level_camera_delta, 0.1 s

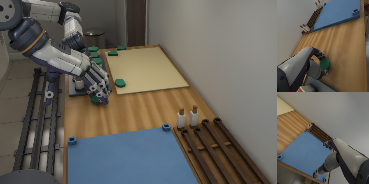R -136 309 500, 0 100 0, 98 0 21, 96, tips 15 -12 123, 21 106 124, 4 106 125, -13 107 122, -28 104 102. L -166 562 905, 0 100 1, -81 -1 58, 37, tips 15 -22 124, 24 -73 125, 7 -74 125, -10 -40 61, -21 -39 55. Base. Camera 582, 0 51 86, 100 1 0

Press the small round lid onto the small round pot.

R500500500 L497464510500500500485t504460484i497522494m499521493r500500498l501500499 B500500500
